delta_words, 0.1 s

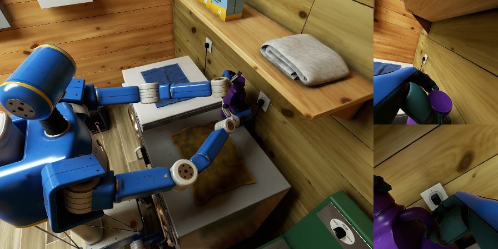R 285 780 815, 7 29 95, 100 0 -7, 20, tips 15 30 124, 21 65 125, 4 65 125. L 257 658 882, 80 50 34, 39 0 -92, 55, tips 12 -10 124, 20 -80 126, 3 -80 125. Base. Camera 942, -1 75 66, 100 1 0

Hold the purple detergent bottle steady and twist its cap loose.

R left 2 up 1 near 1 tipaway 0 close 15t501510497i500494498m500495498 L left 6 down 4 near 2 cw 2 open 16t501510500i500489500m500489500 B500500500
